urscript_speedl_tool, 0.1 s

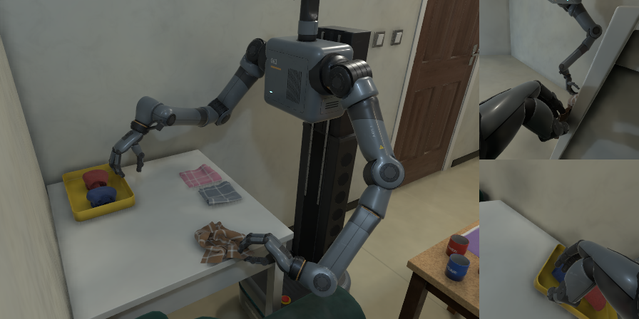R -370 570 1030, 5 99 -9, -83 -1 -55, 42, tips 17 18 123, 26 76 125, 6 76 125, -15 76 121. L 24 684 758, -89 41 22, 27 84 -47, 16, tips 17 -29 124, 25 -60 125, 6 -62 125, -14 -61 121. Base. Camera 1477, 0 46 89, 100 0 0

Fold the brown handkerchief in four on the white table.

speedl(in_tool([0.000, 0.000, 0.000, 0.00, 0.00, 0.00]), a=5) # right
rq_move(144) # right
set_thumb([0.000, 0.000, 0.000]) # right
set_index([0.000, 0.000, 0.000]) # right
set_middle([0.000, 0.000, 0.000]) # right
set_ring([0.000, 0.000, 0.000]) # right
speedl(in_tool([-0.008, -0.002, -0.008, 0.00, 0.00, 0.00]), a=5) # left
rq_move(237) # left
set_thumb([0.000, -0.014, 0.000]) # left
set_index([-0.002, 0.023, 0.000]) # left
set_middle([0.000, 0.015, 0.000]) # left
set_ring([0.002, 0.017, 0.000]) # left
set_base([0.000, 0.000, 0.00])
